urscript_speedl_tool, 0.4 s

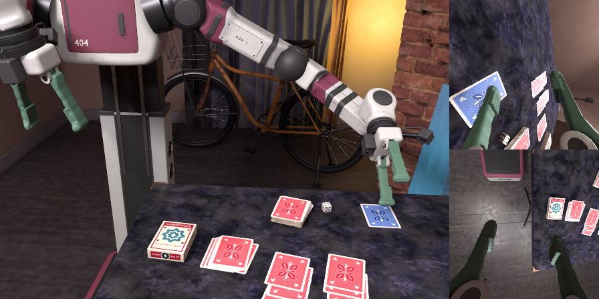R -278 231 648, 17 97 15, 92 -11 -37, 86. L 331 404 730, -6 54 -84, -3 -84 -54, 83. Camera 481, 0 40 92, 100 0 0

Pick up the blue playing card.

speedl(in_tool([0.034, -0.027, 0.140, -0.30, 0.72, 1.03]), a=5) # right
rq_move(182) # right
speedl(in_tool([0.000, -0.005, 0.001, 0.01, -0.01, 0.01]), a=5) # left
rq_move(191) # left
